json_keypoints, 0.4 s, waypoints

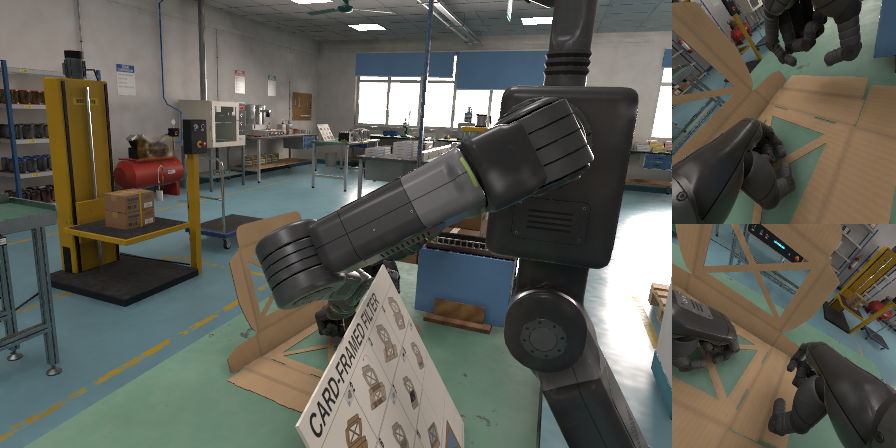R 337 -166 76, 1 10 -99, 99 -13 0, 27, tips 16 18 107, 16 76 107, 6 44 74, -10 40 66, -22 39 60. L 357 -43 -4, -14 -13 -98, -73 68 2, 1, tips 18 -34 106, 19 -57 108, 6 -43 71, -10 -40 63, -21 -39 57. Base. Camera -7 856 502, 40 -89 -23, -91 -41 4
{"right": {"points": [335.5, -177.9, 195.2, 313.6, -162.8, 75.9, 360.4, -168.8, 75.9], "thumb": [16.0, 17.8, 106.7], "index": [16.1, 76.3, 107.3], "middle": [6.1, 43.8, 74.4], "ring": [-9.6, 40.0, 66.1], "little": [-21.6, 39.0, 59.8]}, "left": {"points": [373.0, -27.9, 113.6, 348.7, -35.7, -4.2, 364.3, -50.1, -4.5], "thumb": [17.7, -33.7, 106.3], "index": [18.8, -56.5, 108.0], "middle": [6.5, -43.3, 71.5], "ring": [-9.8, -40.3, 63.4], "little": [-20.9, -39.2, 57.2]}, "base": [0.0, 0.0, 0.000]}

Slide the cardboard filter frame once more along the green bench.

{"right": {"points": [350.6, -170.3, 187.9, 330.0, -146.1, 69.8, 376.3, -156.1, 69.1], "thumb": [15.8, 18.1, 106.6], "index": [15.9, 76.4, 107.3], "middle": [6.1, 43.4, 74.3], "ring": [-10.1, 40.0, 66.2], "little": [-21.0, 38.9, 59.8]}, "left": {"points": [399.1, -29.0, 123.6, 364.8, -35.9, 8.4, 379.6, -49.7, 6.6], "thumb": [17.6, -35.2, 104.9], "index": [18.7, -53.5, 107.1], "middle": [6.5, -43.4, 66.6], "ring": [-9.8, -40.3, 59.8], "little": [-20.9, -39.9, 53.8]}, "base": [0.1, 0.0, 0.000]}
